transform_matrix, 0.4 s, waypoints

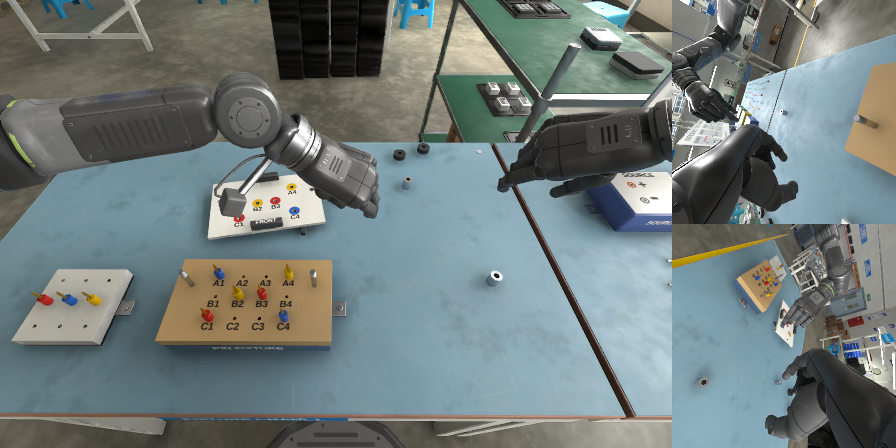R 438 -272 982, 41 -6 -91, 14 99 0, 37, tips 15 10 124, 16 81 125, 6 44 74, -10 40 66, -21 39 60. L 460 -30 915, 37 -21 -91, 44 90 -2, 18, tips 15 -24 124, 15 -70 125, 7 -43 74, -10 -40 66, -22 -39 60. Base. Head 0 44. Camera 141 -1 1280, 62 0 -79, 0 -100 0
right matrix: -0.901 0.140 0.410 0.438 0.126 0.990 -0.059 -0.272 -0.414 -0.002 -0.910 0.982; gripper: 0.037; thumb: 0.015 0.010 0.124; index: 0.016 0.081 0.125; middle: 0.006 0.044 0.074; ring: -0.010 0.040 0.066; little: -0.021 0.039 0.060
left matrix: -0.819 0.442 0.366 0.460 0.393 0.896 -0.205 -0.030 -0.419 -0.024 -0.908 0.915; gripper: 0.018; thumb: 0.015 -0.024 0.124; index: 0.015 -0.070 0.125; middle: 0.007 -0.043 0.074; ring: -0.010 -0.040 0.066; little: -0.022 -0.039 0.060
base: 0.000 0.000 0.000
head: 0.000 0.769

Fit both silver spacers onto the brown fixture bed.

right matrix: -0.909 0.080 0.409 0.416 0.073 0.997 -0.034 -0.272 -0.410 -0.001 -0.912 0.942; gripper: 0.021; thumb: 0.015 0.020 0.124; index: 0.016 0.070 0.125; ring: -0.011 0.040 0.066
left matrix: -0.832 0.389 0.397 0.545 0.345 0.921 -0.180 -0.098 -0.435 -0.012 -0.900 0.899; thumb: 0.015 -0.023 0.124; middle: 0.006 -0.043 0.074; little: -0.021 -0.039 0.060
